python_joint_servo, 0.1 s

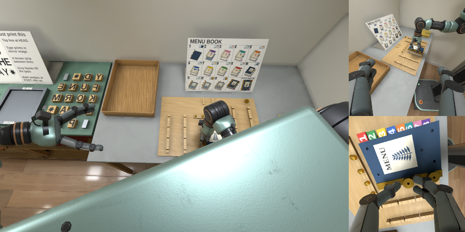R joints -22 7 117 7 -94 -142, 300 -260 80, 1 1 -100, -82 57 0, 25, tips 0 -21 145, 12 21 146, -12 20 147. L joints -2 37 122 96 -85 30, 381 144 355, 0 -87 -50, -100 0 0, 126, tips 0 75 145, 12 -74 147, -12 -74 147. Torso joints 875. Base. Camera 110 -23 816, 41 -16 -90, -37 -93 0
right.servo_j([-0.379, 0.116, 2.038, 0.114, -1.646, -2.486])
right.gripper.move(0.025)
right.move_thumb(0.000, -0.021, 0.145)
right.move_index(0.012, 0.021, 0.146)
right.move_middle(-0.012, 0.020, 0.147)
left.servo_j([-0.030, 0.652, 2.125, 1.674, -1.489, 0.523])
left.gripper.move(0.126)
left.move_thumb(0.000, 0.075, 0.145)
left.move_index(0.012, -0.074, 0.147)
left.move_middle(-0.012, -0.074, 0.147)
torso.move(0.875)
base.move(0.000, 0.000, 0.000)

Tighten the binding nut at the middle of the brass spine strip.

right.servo_j([-0.375, 0.113, 2.021, 0.113, -1.640, -2.918])
right.move_middle(-0.012, 0.020, 0.146)
left.servo_j([-0.029, 0.651, 2.125, 1.673, -1.490, 0.524])
